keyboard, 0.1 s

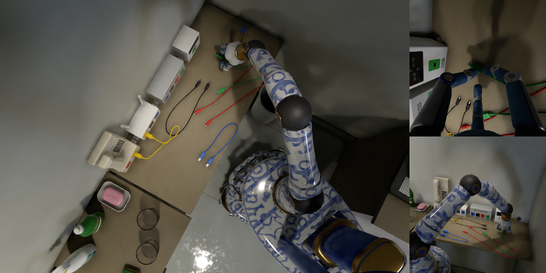R 75 1310 485, -36 89 28, 66 45 -60, 26, tips 0 -10 147, 17 9 147, -29 17 147. Base. Camera 1360, -1 99 11, 100 1 0

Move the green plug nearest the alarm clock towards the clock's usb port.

> a4 f3 w4 k3 e3 l2 x1
